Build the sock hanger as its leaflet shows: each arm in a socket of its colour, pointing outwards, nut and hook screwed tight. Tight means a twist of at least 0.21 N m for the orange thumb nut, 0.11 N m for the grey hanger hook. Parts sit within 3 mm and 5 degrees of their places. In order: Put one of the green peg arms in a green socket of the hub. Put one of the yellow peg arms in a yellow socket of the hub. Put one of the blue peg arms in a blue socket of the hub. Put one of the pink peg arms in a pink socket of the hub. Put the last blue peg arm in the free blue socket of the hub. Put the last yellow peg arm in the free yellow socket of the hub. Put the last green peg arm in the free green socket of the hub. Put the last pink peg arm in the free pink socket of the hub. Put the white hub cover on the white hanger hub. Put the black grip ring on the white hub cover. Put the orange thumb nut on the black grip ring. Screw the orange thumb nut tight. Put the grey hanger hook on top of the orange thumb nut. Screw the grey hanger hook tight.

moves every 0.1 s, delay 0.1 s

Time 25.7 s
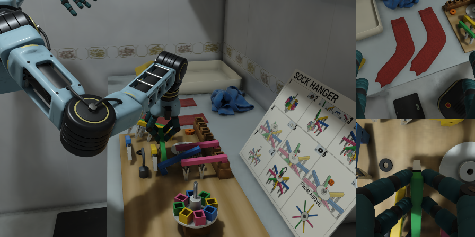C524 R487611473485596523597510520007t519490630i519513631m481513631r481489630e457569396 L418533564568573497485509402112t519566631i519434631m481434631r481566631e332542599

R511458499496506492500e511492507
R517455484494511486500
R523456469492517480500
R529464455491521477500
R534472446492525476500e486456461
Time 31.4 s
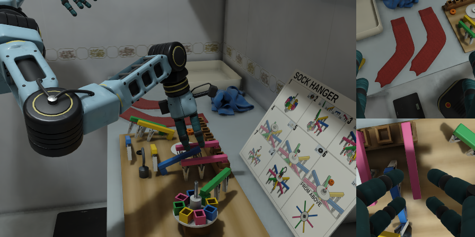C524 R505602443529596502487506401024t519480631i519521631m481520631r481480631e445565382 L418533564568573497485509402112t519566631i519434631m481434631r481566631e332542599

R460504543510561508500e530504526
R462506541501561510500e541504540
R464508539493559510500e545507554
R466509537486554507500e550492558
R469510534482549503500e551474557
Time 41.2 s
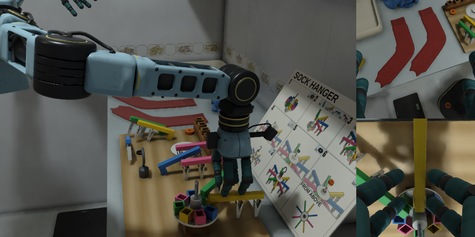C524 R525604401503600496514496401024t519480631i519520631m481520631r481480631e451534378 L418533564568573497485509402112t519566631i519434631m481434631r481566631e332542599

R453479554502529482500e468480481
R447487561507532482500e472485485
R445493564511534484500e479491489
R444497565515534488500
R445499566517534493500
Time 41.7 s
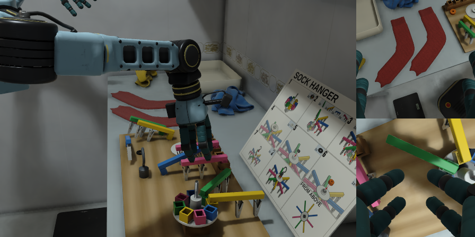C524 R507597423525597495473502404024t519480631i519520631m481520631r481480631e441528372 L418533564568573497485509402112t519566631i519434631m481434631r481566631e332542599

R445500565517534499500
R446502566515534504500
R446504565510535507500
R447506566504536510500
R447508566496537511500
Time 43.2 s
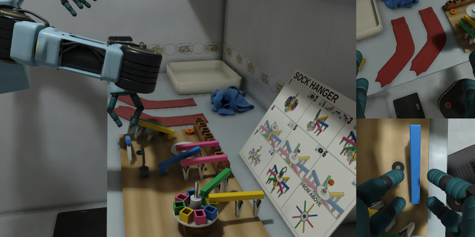C524 R461608481507592463402500481024t519480631i519520631m481520631r481480631e477552428 L418533565568573497485509402112t519566631i519434631m481434631r481566631e332542599

hold
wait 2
R500500498
hold
R500500498
hold
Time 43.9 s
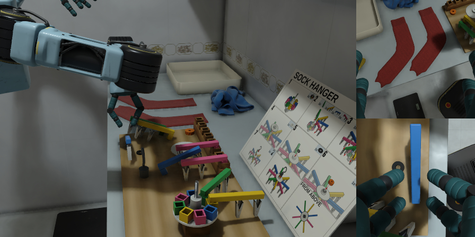C524 R461608481507593463402500481024t519480631i519520631m481520631r481480631e477552428 L418533565568573497485509402112t519566631i519434631m481434631r481566631e332542599

hold
R500506496e501496498
R501513494e501494498
R501521490e501493495
R502525489e501493495
R501523489e500497495
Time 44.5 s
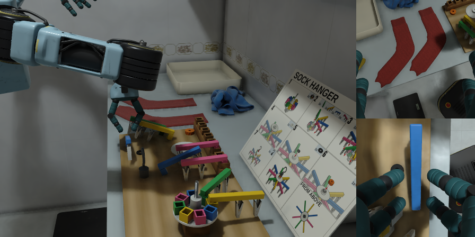C524 R461612479507593463402500481024t519480631i519520631m481520631r481480631e477550427 L418533565568573497485509402112t519566631i519434631m481434631r481566631e332542599

R501518491e500498495
R500511494e499502497
Re500500497
hold
hold
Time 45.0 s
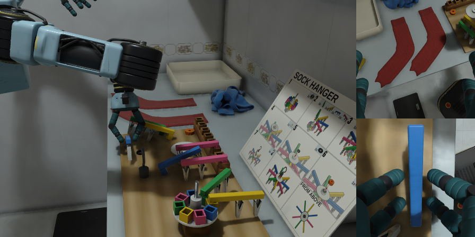C524 R462618477507593463402500481024t519480631i519520631m481520631r481480631e477550425 L418533565568573497485509402112t519566631i519434631m481434631r481566631e332542599

hold
R500500499500501500500t500505500i500495500m500496500r500505500
hold
Rt500505500m500496500r500505500
Rt500505500i500495500m500496500r500505500
Rt500505500i500495500m500496500r500505500
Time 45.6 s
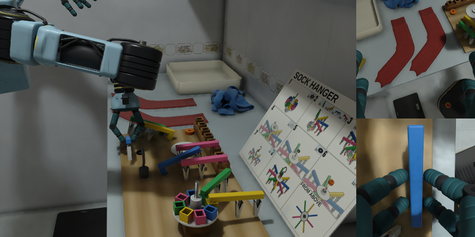C524 R462618477506593463402500482013t519486631i519515631m481516631r481485631e477550425 L418533565568573497485509402112t519566631i519434631m481434631r481566631e332542599

Rt500505500m500496500r500505500
Rt500501500i500499500m500499500r500501500
Rt500511495i500482492m500483493r500517492
R499499499t500521488i500467480m500468481r500531480
R499495499t500528482i500459469m500460471r500540470
R499488499r500538471
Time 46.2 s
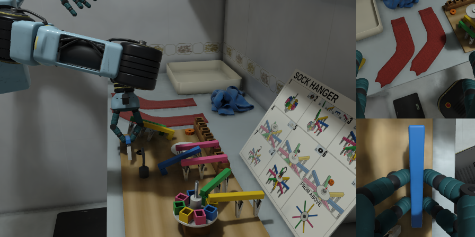C524 R462618477506593463402500482007t519490630i519513631m481513630r481489630e477549425 L418533565568573497485509402112t519566631i519434631m481434631r481566631e332542599

R500477499t500526484
R500467499
R502457496502499500500e502476491
R505451491504498500500e501468480
R513448479508495501500 Le501500500
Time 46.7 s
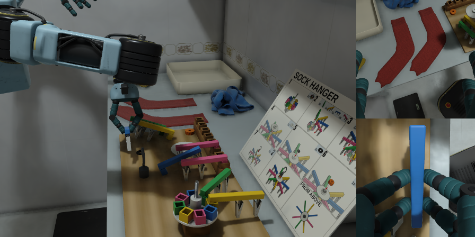C524 R462607476507593464402500482007t519490630i519513631m481513630r481490630e478543422 L418533565568573497485509402112t519566631i519434631m481434631r481566631e332542599

R521449466513492502500
R530455452517488501500
R537463441519486499500
R542472434518484495500
R545478432515483492500
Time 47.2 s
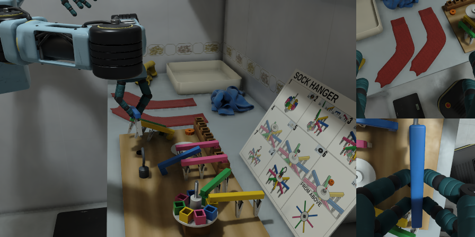C524 R473589461509599486405504469007t519490630i519513631m481513630r481490630e462535389 L418533564568573496485509402112t519566631i519434631m481434631r481566631e332542599

R546484431509483489500
R545487430503483487500
R544491428497483488500
R544494427493484490500
R545497427490484495500
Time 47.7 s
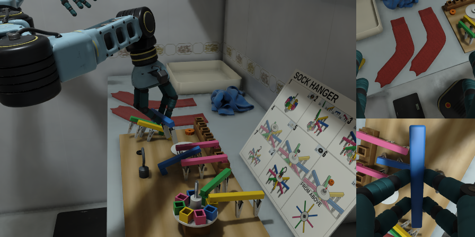C524 R490583437523597500415520451007t519490630i519513631m481513630r481490630e439536371 L418533564568573496485509402112t519566631i519434631m481434631r481566631e332542599

R546499428489484500500e487500494
R547502428489485507500e504500501
R547506429491485512500e518501507
R547511430495485516500
R546517433499485518500
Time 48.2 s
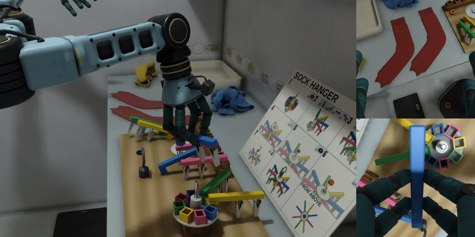C524 R510584405519598493429508430007t519490630i519513631m481513630r481490630e436535370 L418533564568573497485509402112t519566631i519434631m481434631r481566631e332542599

R540526441501486517500
R532534452503488514500
R521539467502492510500
R512541480501496505500
R505535491500498502500
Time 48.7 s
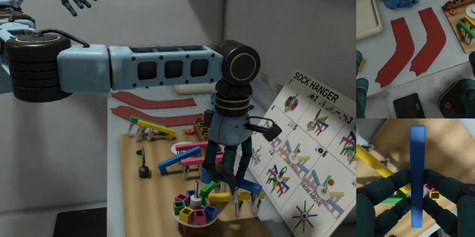C524 R524596384498600498442497419007t519490630i519513631m481513630r481490630e449536377 L418533564568573497485509402112t519566631i519434631m481434631r481566631e332542599

R502526497
R500515500t499525485i500459469m500461471r500537473
hold
hold
hold
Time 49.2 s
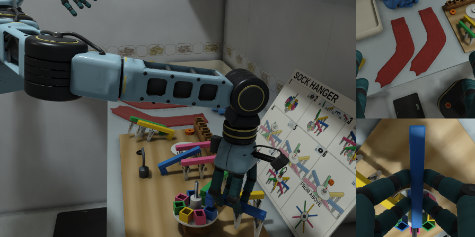C524 R525604383497600498443497418007t518490630i519513631m481513630r481490630e451536378 L418533564568573497485509402112t519566631i519434631m481434631r481566631e332542599

hold
hold
hold
R499499501
R499499502
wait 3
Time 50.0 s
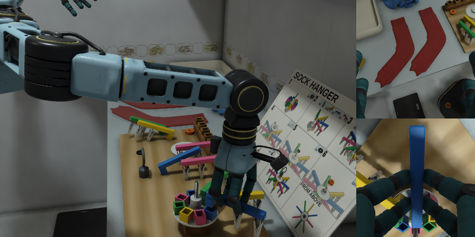C524 R525605383497600498443497418007t518490630i519513631m481513630r481490630e451536378 L418533564568573497485509402112t519566631i519434631m481434631r481566631e332542599

hold
R499501501
R500504501499500500500
R500507501
R500510500
R499512500499500500500
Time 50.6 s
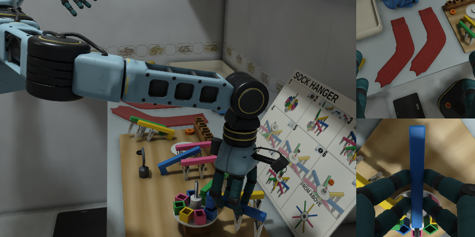C524 R525607383497600497443496418007t518490630i519513631m481513630r481490630e452537379 L418533564568573497485509402112t519566631i519434631m481434631r481566631e332542599

R498514499
R498514500
R498512500
R498508500
hold
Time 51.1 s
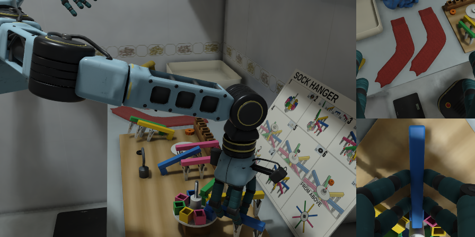C524 R525612383497600496443495418007t518490630i519513631m481513630r481490630e453537379 L418533564568573497485509402112t519566631i519434631m481434631r481566631e332542599

hold
R499501501
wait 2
Rt500513494i500476487m500477488r500521489
Rt500501500i500501500m500499500r500499500
Rt500498500i500502500m500502500r500498500
Rt500496500i500504500m500504500r500496500
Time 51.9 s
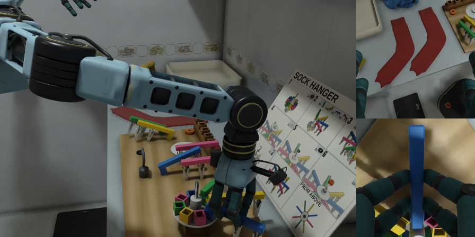C524 R525612383497600497443495418010t518489631i519515631m481514631r481488630e453537380 L418533564568573497485509402112t519566631i519434631m481434631r481566631e332542599

Rt500493500i500505500m500506500r500493500
Rt500493500i500505500m500506500r500493500
Ri500503500m500503500
Ri500501500r500497501
R499496500t500499501m500499500
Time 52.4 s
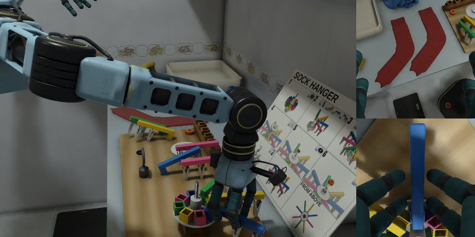C524 R525613383497600496443495418023t518480630i519520631m481521631r481481631e453537379 L418533564568573497485509402112t519566631i519434631m481434631r481566631e332542599

R499490500
R498481503500502499500
R497470507499506497500
R494465517499515492500
R491465530498526486500
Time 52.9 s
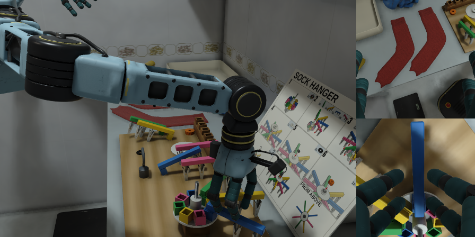C524 R525605385500600496438497422024t518480631i519520631m481520631r481480631e450536377 L418533564568573497485509402112t519566631i519434631m481434631r481566631e332542599

R487471544500538481500e473497482
R485479555504547477500e474499484
R483486563510553477500e480501488
R483491567515556479500e490501494
R483495569520557483500e501501501
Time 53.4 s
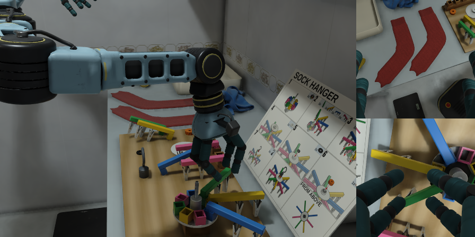C524 R520597406526596492406523474024t518480631i519520631m481520631r481480631e441535372 L418533564568573497485509402112t519566631i519434631m481434631r481566631e332542599

R483498570523557489500e513502506
R484500571524558496500e524503514
R484502570522559502500
R485504570519559507500
R485507569514559511500
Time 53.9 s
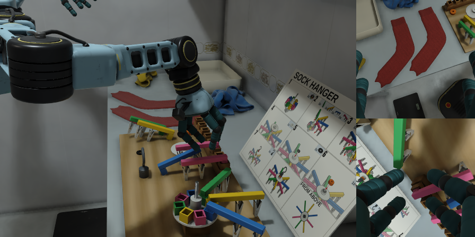C524 R515597435528596497421525556024t518480631i519520631m481520631r481480631e450536377 L418533564568573497485509402112t519566631i519434631m481434631r481566631e332542599

R486510566508558513500
R486514562503555512500e550505555
R488516552499546510500e542503554
R491516539497534507500
R494512524498521504500
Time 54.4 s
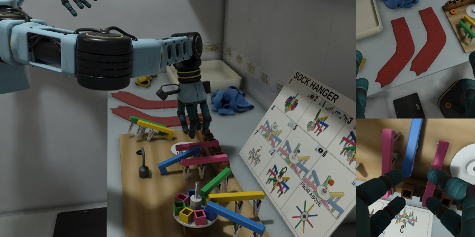C524 R510602458508599489474513596024t518480631i519520631m481520631r481480631e469538397 L418533565568573497485509402112t519566631i519434631m481434631r481566631e332542599

R496507512499511501500
R498502504500505500500
hold
R499500500
hold
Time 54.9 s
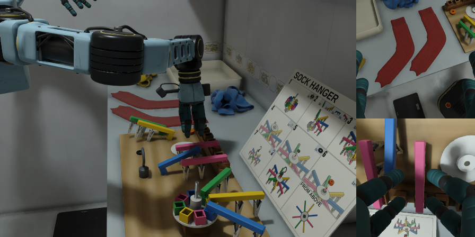C524 R509604461506599487484514598024t518480631i519520631m481520631r481480631e471538401 L418533564568573497485509402112t519566631i519434631m481434631r481566631e332542599

R499501500
R499506499
R499513499
R500521499
R500526499
R500526499
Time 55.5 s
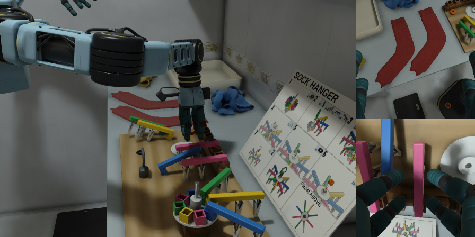C524 R509609461506599487483514598024t518480631i519520631m481520631r481480631e471540402 L418533564568573497485509402112t519566631i519434631m481434631r481566631e332542599

R500521500
R499513500
hold
hold
hold
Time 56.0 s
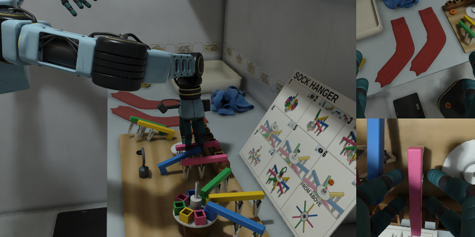C524 R509616461506599487483514598024t518480631i519520631m481520631r481480631e472542402 L418533564568573497485509402112t519566631i519434631m481434631r481566631e332542599

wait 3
R500500499
hold
hold
R499499499
hold
hold
Rt500506500i500495500m500496500r500506500
hold
Rt500506500i500495500m500496501r500506500
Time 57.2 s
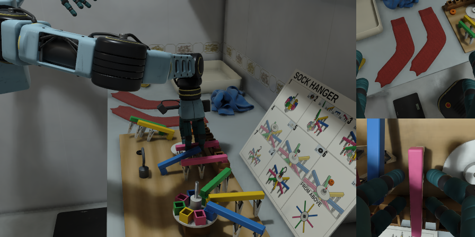C524 R509616461506599487483514598017t518484631i519517631m481517631r481483631e471542402 L418533564568573497485509402112t519566631i519434631m481434631r481566631e332542599

Rt500506500i500495500m500496501r500506500
Rt500506500i500495500m500495500r500506500
Rt500501500i500499500m500494500r500506500
Rt500507497i500489496m500489496r500510496
Rt500518490i500473485m500473485r500525485
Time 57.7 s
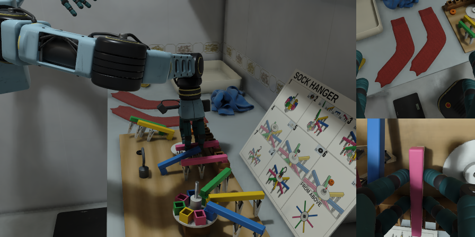C524 R509616461506599487483514598011t518488632i519515632m481514632r481488632e471542402 L418533564568573497485509402112t519566631i519434631m481434631r481566631e332542599

R499498499t500527483i500461472m500461472r500538472
R499495499t500528482i500459469m500459469r500539469
R499488499m500459469r500538470
R499482499r500538471
R499476499i500460470
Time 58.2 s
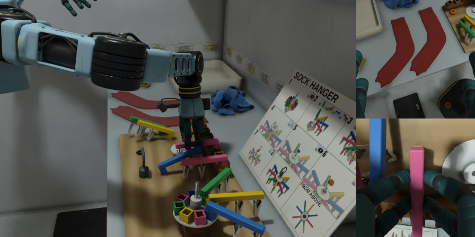C524 R509613461506599487483514598007t518490630i519513631m481513631r481490631e471541402 L418533565568573497485509402112t519566631i519434631m481434631r481566631e332542599

R500472499
R499468499
R499464498500499500500
R499458491501495499500
R500451480503490497500
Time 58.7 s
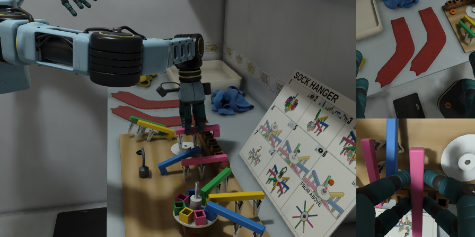C524 R509600460507599488482513597007t518490630i519513631m481513631r481490631e470538399 L418533565568573497485509402112t519566631i519434631m481434631r481566631e332542599

R500447465504483494500
R500448449504475491500
R500456435501468489500t500526484
R500465425497464487500
R501474419493461488500
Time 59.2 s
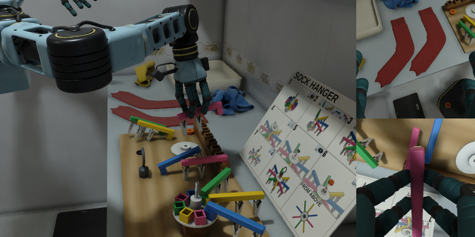C524 R510581440521598497451514586007t518490630i519513631m481513631r481490631e454535380 L418533564568573496485509402112t519566631i519434631m481434631r481566631e332542599

R501481416488460491500e439506462
R502488415484460495500e446507472 Le501500500
R503494415482460501500e456505480
R503501415483460507500e468503488
R503507414486460513500e480501493
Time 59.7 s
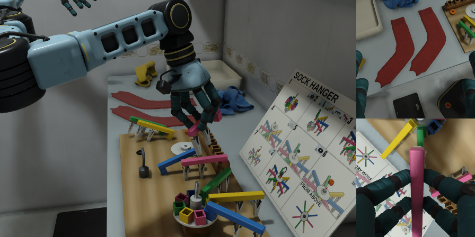C524 R512576406529596494415529544007t518490630i519513631m481513631r481490631e433537369 L418533564568573497485509402112t519566631i519434631m481434631r481566631e332542599

R503515416490460518500e492499497
R503524418495461521500e504498501
R503534428500465520500
R502544441503472516500
R501550458503480511500
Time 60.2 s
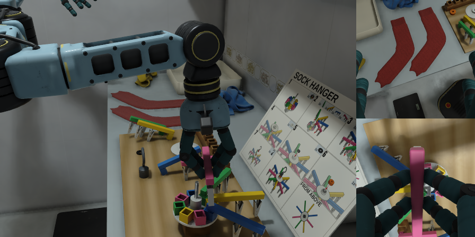C524 R513587376506600498400506493007t518490630i519513631m481513631r481490631e434536369 L418533564568573497485509402112t519566631i519434631m481434631r481566631e332542599

R500551474502488506500t500525485m500459468
R499544486
R498534494
R498522498499499500500
hold
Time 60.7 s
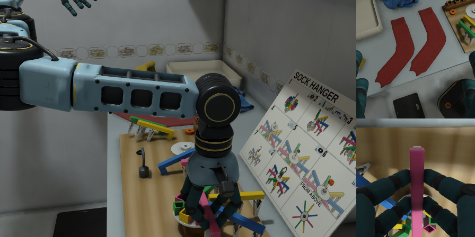C524 R513603369500600501402500483007t518490630i519513631m481513631r481490631e437536370 L418533564568573497485509402112t519566631i519434631m481434631r481566631e332542599

hold
hold
hold
hold
R500501500i500459469
R500504500501500501500
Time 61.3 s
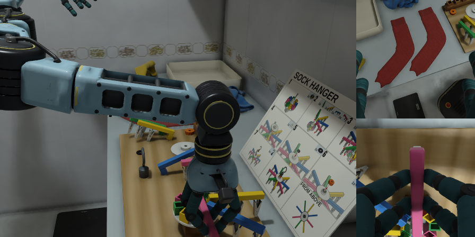C524 R513605369500600500402500482007t518490630i519513631m481513631r481490631e437536370 L418533564568573497485509402112t519566631i519434631m481434631r481566631e332542599

R500508501
R500510501
R499513501
R498514500
R498514500
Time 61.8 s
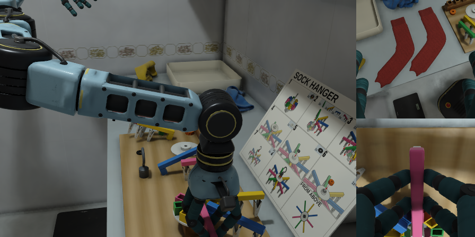C524 R513609369499600501402499482007t518490630i519513631m481513631r481490631e439537371 L418533564568573497485509402112t519566631i519434631m481434631r481566631e332542599

R498512501
R499507501
hold
hold
hold
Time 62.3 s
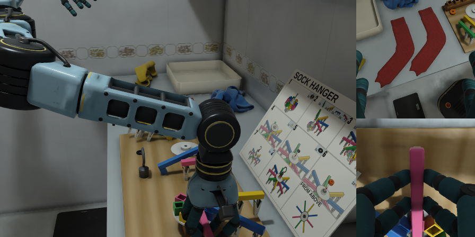C524 R513612369499600501402499482007t518490630i519513631m481513631r481490631e440537371 L418533564568573497485509402112t519566631i519434631m481434631r481566631e332542599

Rt500519490i500467479m500467478r500530480
R499501501t500507497i500487495m500487495r500511495
Rt500499500i500501500m500501500r500499500
Rt500497500i500503500m500503500r500497500
Rt500496500i500505500m500505500r500496500
Rt500492500i500507500m500506500r500492500
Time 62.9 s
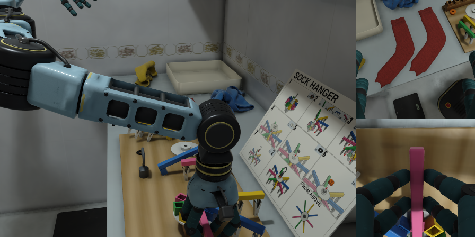C524 R513613369499600501402499482013t519487630i519516631m481516631r481487631e440537371 L418533564568573497485509402112t519566631i519434631m481434631r481566631e332542599

Ri500505500
Ri500502500m500502500
R499498500r500498500
R499493500
R499486500i500499500e497502499
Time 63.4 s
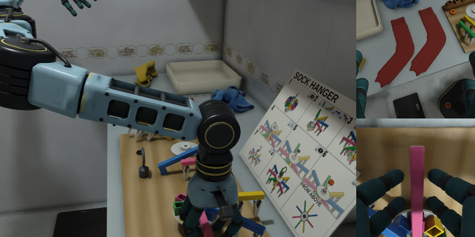C524 R513613370499600501402499482025t519480631i519521631m481521631r481480631e440537371 L418533564568573497485509402112t519566631i519434631m481434631r481566631e332542599

R499474500e494501497
R498463502500499499500e491501496
R495456510498495496500e484500493
R491455522495488492500
R485462539491478486500
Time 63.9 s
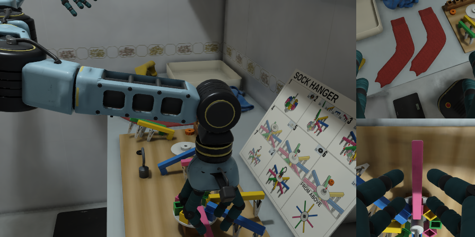C524 R513603370501600501402501481024t519480631i519520631m481520631r481480631e437537370 L418533564568573497485509402112t519566631i519434631m481434631r481566631e332542599

R479471556488469483500
R475482569487462483500e467498490
R473490577487458486500e478498494
R472497581490456491500e493499497
R473502582491455497500e507499501
